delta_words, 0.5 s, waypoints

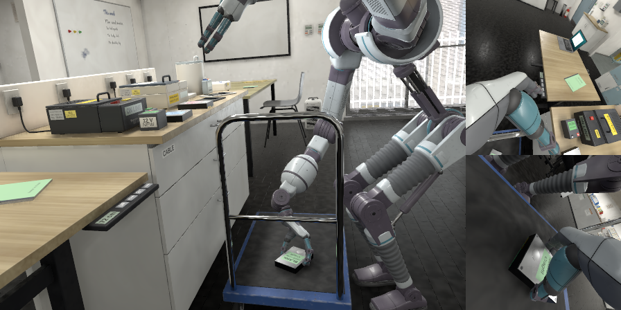R 196 850 1361, -30 88 -36, 75 -2 -66, 97, tips 22 1 154, 30 120 156, 6 118 155. L -65 -68 1141, -64 64 43, 18 -41 89, 119, tips 21 14 152, 30 -130 154, 6 -130 154. Camera 1048, -2 27 96, 100 8 0

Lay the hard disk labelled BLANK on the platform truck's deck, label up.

R down 8 tipaway 0 close 15t501526500i500487502m500491500 L right 0
